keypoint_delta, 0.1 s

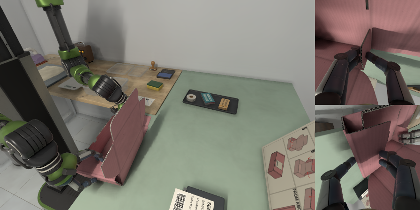R -234 510 330, 50 74 45, 21 -60 77, 53, tips 0 -36 146, 12 34 147, -12 34 147. L -121 538 550, 34 85 -40, 40 26 88, 0, tips 0 2 141, 12 -10 147, -12 -10 146. Base. Camera 588, -3 59 80, 100 4 0

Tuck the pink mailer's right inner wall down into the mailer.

R506494535496504454495542452t500508498i500495499m500494499 L501507500498503503498503503t500478487i500525487m500526487 B500500500
